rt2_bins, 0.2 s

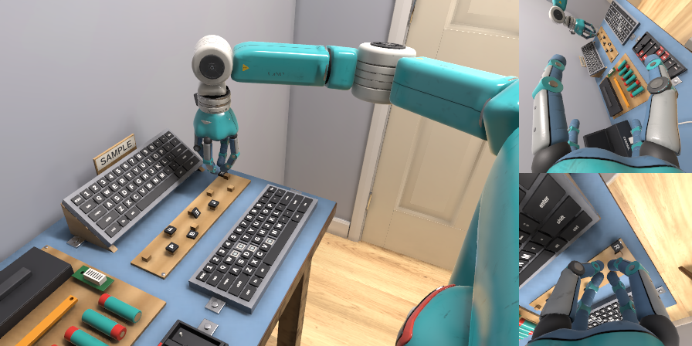R 559 -339 52, 0 1 -100, -99 -13 0, 11, tips 0 -12 123, 13 0 124, 0 12 124, -13 0 124. L 439 201 261, 27 -80 -53, -94 -12 -31, 126, tips 0 73 123, 73 0 123, 0 -73 123, -73 0 123. Base. Camera 190 218 501, 36 -73 -58, -89 -45 2

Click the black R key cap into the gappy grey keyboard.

0 132 111 121 128 129 178 251 128 131 128 125 128 127 128 125 127 131 128 127 128 128 128 128 128 128 0 128 128 128 128 128 128 128 128 128 128 128 128 128 128 128
